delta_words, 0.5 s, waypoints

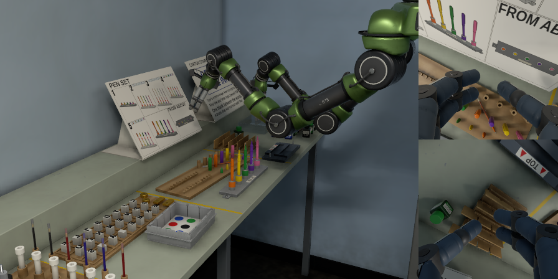R 211 525 2104, -10 99 -1, 23 1 -97, 14, tips 0 -16 146, 12 15 147, -12 16 147. L -57 448 1853, -47 88 0, 17 8 98, 20, tips 0 19 145, 12 -18 146, -12 -18 147. Base. Camera 1545, 0 30 95, 100 0 0

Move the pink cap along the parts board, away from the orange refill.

R right 10 up 3 away 6 tipaway 1 ccw 4 tipright 6 open 1t500500500i500501500m500500500 L right 155 down 138 away 74 tipnear 5 cw 21 tipright 27 close 1i500500500m500500500 B500500500
